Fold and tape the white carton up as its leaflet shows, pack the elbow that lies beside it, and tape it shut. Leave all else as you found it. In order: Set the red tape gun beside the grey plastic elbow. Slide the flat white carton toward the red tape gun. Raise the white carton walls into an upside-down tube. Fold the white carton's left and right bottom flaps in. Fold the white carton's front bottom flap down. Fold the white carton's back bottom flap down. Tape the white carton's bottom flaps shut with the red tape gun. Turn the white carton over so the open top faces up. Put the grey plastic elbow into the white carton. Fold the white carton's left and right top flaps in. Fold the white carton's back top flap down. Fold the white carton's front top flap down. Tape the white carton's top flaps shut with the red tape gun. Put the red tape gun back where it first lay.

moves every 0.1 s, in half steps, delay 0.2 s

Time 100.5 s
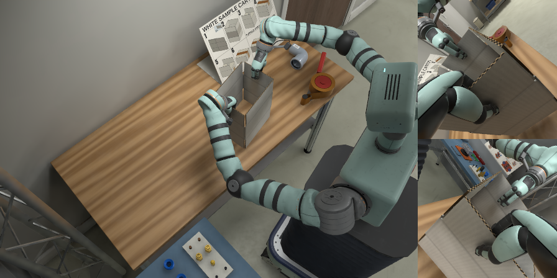C560 R540799493500600499443499418000t513531604i516542605m506541604e622763502 L512803452500600500443500418000t514467604i518458605m503455604e519780367

Rt503525488i500485493m498490494
Rt503528486i499483491m498489493
Rt504530484i499481489m499488492
Rt503525487i499484491m500489493
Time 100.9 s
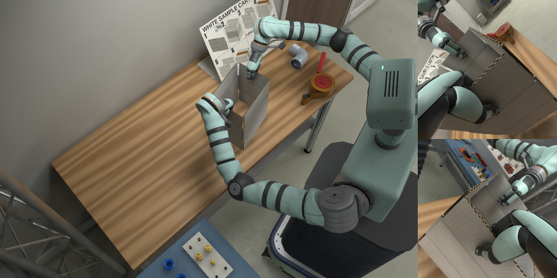C560 R537798492500600500446500416000t513531604i517542605m506541604e619763505 L510803449500600500446500416000t514467604i518458605m503455604e520781366

Rt503524488i499485492m501490494 Li497526484
Lt504471484
Rt502521491i499487494m501491495
hold
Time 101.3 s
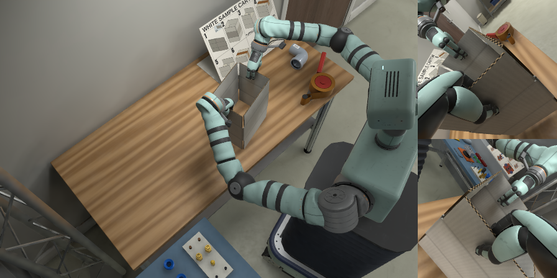C560 R537798493500600499446499416000t513532604i517542605m504541604e619763505 L510803450500600500446500416000t514467604i518458605m503455604e520780367

hold
R502502498t502525488i496486492m503491494 L502502498
R502508498t502529486i495484492m502491494 L502508498
R502512498 L501512496
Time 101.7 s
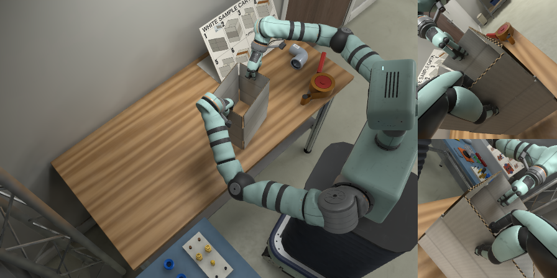C560 R537798492500600499445500416000t514531604i521542605m502540604e619763505 L510803450500600500446500416000t513467604i518458605m503455604e520780367

R501510496t502520492i499489495m502493496 L501512496t503474487i497523487m501506497
R501506496t500508498i500494498m499496498 L501508496t501489496i499510496m501503499
Rt499499500i500500499m497499500 Lt500501500i500499500m500499500
Rt499499500m496500500
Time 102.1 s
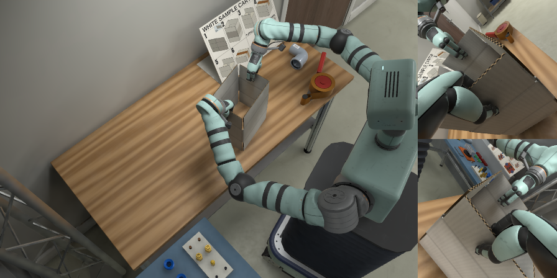C560 R537801492500600499446499416000t514532604i519543605m506541604e619765504 L510806450500600500446500416000t513467604i518458605m503455604e521782366

Rt499498499i499501499m498501499 L502496498t500501500i500498500m499498500
Rt499498499i500502499m499502499 Lt500502500m500498500
Rt499496500i500505500m499505500 Lt500504500i500496500m500495500
Rt499490500i500512500m500514500 Lt500510500i499486500m500490500
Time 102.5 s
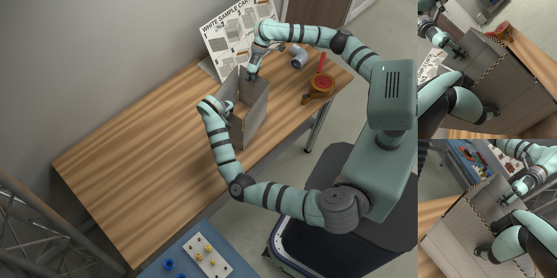C560 R537801492500600499446500416002t514529604i519544605m502542604e619765504 L510806450500600500446500416002t513469604i518456606m503453605e521782366

Rt500486500i499516501m500516501 Lt500514500i499483500m500486500
Rt500490500i499513501m501515501 Li500486499
Rt500495500m502509501 Lm501494500
Ri500503500
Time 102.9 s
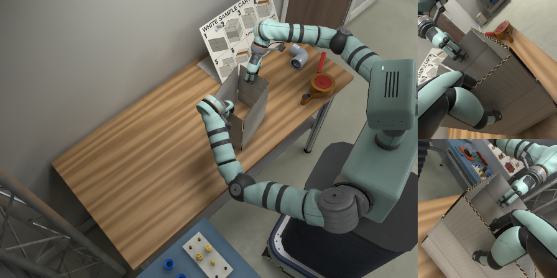C560 R537801492500600499446500416022t513520604i519555605m501554604e619765504 L510806450500600500446500416022t513478604i518444606m502443605e521782366

Li500499500
Ri500501500
hold
hold
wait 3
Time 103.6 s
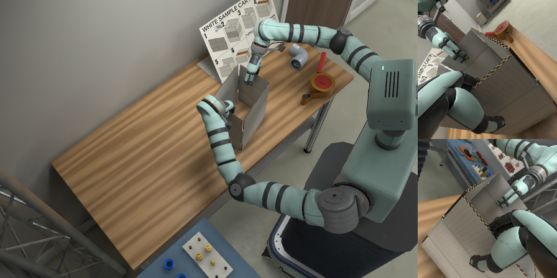C560 R537801492500600499446500416036t513515604i518563605m503563605e619765504 L510806450500600500446500416035t513485604i518437605m503437605e521782366

R502490498491500507500 L501488496509500493500
R504484499480500513500 L501478496520502487500
R506482499475500516500 L501474496527502484500
R506482499475500518500 L501476496527500482500
R504484499475502518500 L499474494527500482500
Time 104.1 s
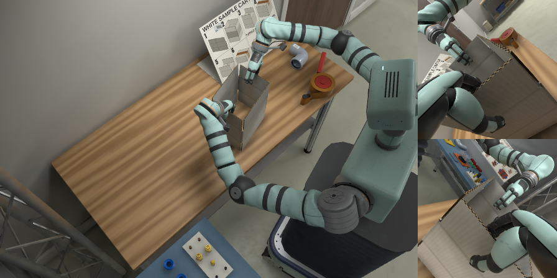C560 R537799492494599490446488417036t513515604i518563605m503563605e621767505 L510803450506599510446512417035t513485604i518437605m503437605e521784365

R504484499473502518500 L499474494527502482500
R504484499473500518500 L501476496527502482500
R504486499475500518500 L501476496527500482500
R504484499475500518500e500538488 L501476496527500482500
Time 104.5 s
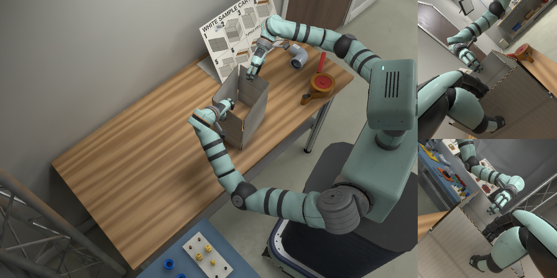C560 R538796492480593470448464422036t513515604i518563605m503563605e625772505 L510798450520593530449536422035t513485604i518437605m503437605e522789362

R505484497475500516500e495544483 L501476496525500484500
R498490488482500511500e489536482 L507484505518500489500
R488496476e481526481 L515494519
R485500469e477524480 L521500523
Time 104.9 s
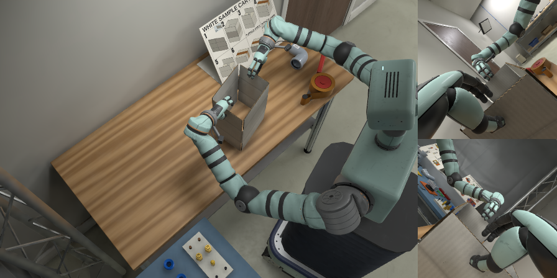C560 R538793491469583454454444431036t513515604i518563605m503563605e626780503 L510793450531583547454556431035t513485604i518437605m503437605e525794361

R483502469e478518482 L520504525
R483508469t501502500 L520508525t499498500
R483514469 L520514525
R482520471t502504501 L518520525t498497500
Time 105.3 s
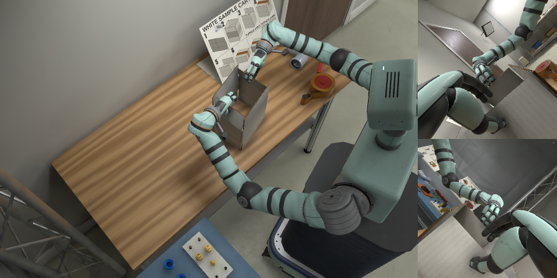C560 R534793485468582453455443432038t511513604i518563605m503563605e623785499 L514794456532582548455558432037t514487604i518437605m503437605e528795364

R484524475t503504501 L515522523t498496500
R487528478t503504500 L513526518e505500509
R489530480t503504500 L512530516t498496500e505502507
R492530485 L508528511
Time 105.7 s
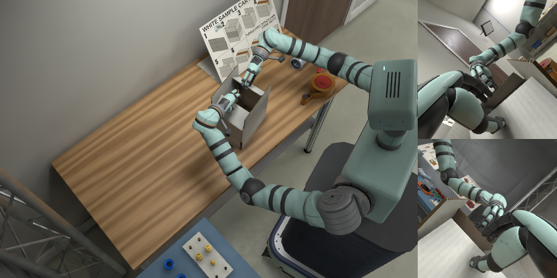C560 R531798481468582453455443431037t512514605i518563605m503563605e621787497 L518798461532582548455557432036t513486604i518437605m503437605e530795368

R496528487 L509528507
R497528491t502502500 L506528503
R501526496 L502526498
R502494500t500499500 L501494496t500502500
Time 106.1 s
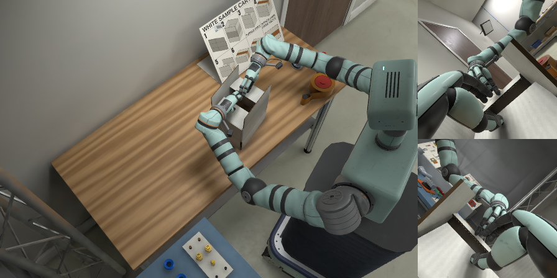C560 R529804478468582452455443432032t514519605i518563605m503563605e620791494 L519804464532582548455557432032t511481604i518437605m503437605e531796369

R504456503t500497500 L499456494t501503501
R505434505t499496500 L496432489t501504501
R508430503t499496500 L496428489t501504500
R506450501t499497500 L499450492t501503500
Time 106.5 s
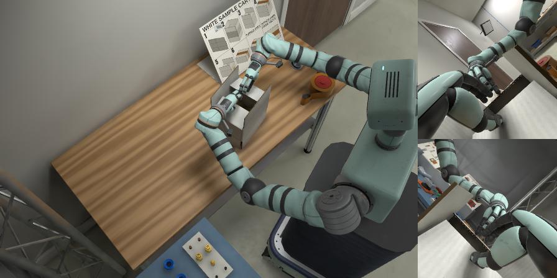C560 R529800479468582453455443432032t515518604i518563605m503563605e620790495 L519800463532582548455557432033t512482604i518437605m503437605e531796368

Lt501501500
Rt499500500 L500494498
L500496498
hold
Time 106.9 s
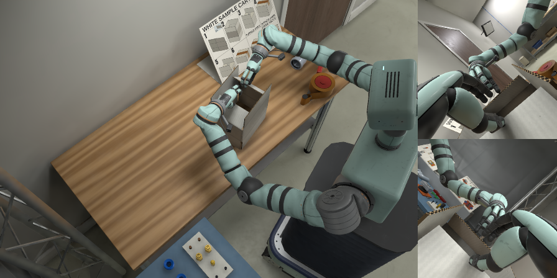C560 R530792480468582453455443432036t514515604i518563605m503563605e620786497 L518792462532582548455557432035t513485605i518437605m503437605e528793368

hold
R503496496
R503496496 L501498494
R503496496
hold
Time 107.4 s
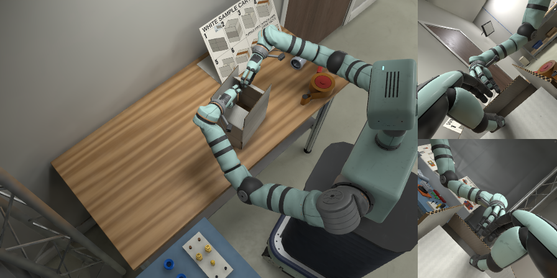C560 R530792479468582452455443432035t513516604i518563605m503563605e620786497 L518792462532582548455557432035t513485605i518437605m503437605e528793368

L502496498
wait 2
L500492498504502503500
L500484502513502506500
L499476506522500512500e500500500
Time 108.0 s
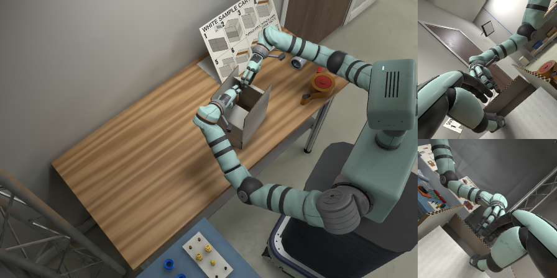C560 R530792479468582452455443432035t513516604i518563605m503563605e620786497 L518792462532582548455557432035t513485605i518437605m503437605e528793368

L498466510532500517500e495500493
L496454514543498521500e491498491
L494442513551496524500e492500489
L490432513556492529500e492498485
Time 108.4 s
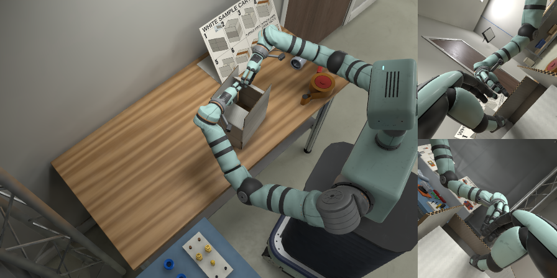C560 R530792479468582452455443432035t513516604i518563605m503563605e620786497 L518787464525576560449563442035t513485605i518437605m503437605e528793367

L488422510562486530500e491500482
L485412504566480531500e491500480
L478410497564470528500e492502476
L469412491561460526500e492502474
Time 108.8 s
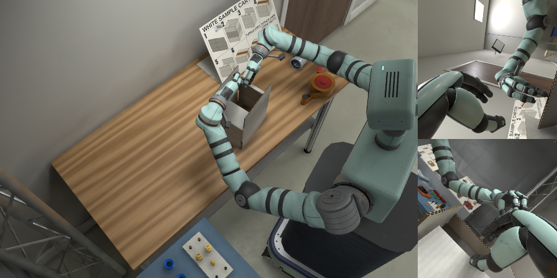C560 R530792479468582452455443432035t513516604i518563605m503563605e620786497 L515772468507548587437570467035t513485605i518437605m503437605e525793363

L462420484553452522500e492502474
L453434477544444519500e490502472
L446458471528438514500e490502470
L442484469509438507500e492500470
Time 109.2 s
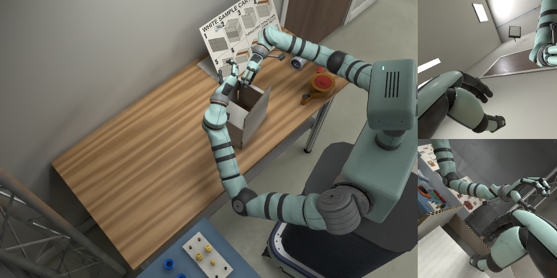C560 R530792479468582452455443432035t513516604i518563605m503563605e620786497 L507752467475505597430568478035t513485605i518437605m503437605e523792357

L444500467493446495500e490496470
L453510464483462477500e487488470
L463512464482480459500e483480469
L477512466480494448500e479470468
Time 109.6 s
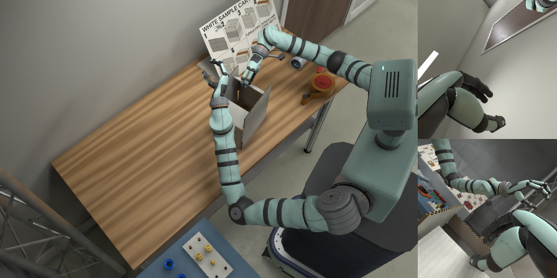C560 R530792479468582452455443432035t513516604i518563605m503563605e620786497 L493747461436495577441567455035t513485605i518437605m503437605e520791349

L491518466476500446500e479466468
L507526467472504447500e481466467
L524530465470510449500e481464467
L538534463465514452500e483462467
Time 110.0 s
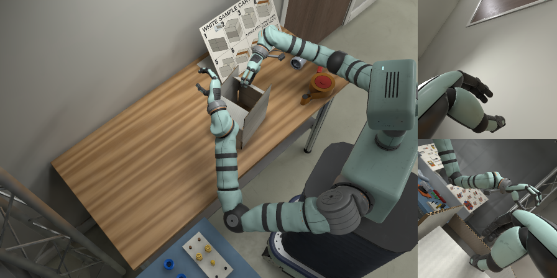C560 R530792479468582452455443432035t513516604i518563605m503563605e620786497 L487752453435531569470574440035t513485605i518437605m503437605e516786342

L549534461462516458500e485462469
L559532457461518462500e488462472
L564532451461520466500e490464472
L567526450462524470500e492466474
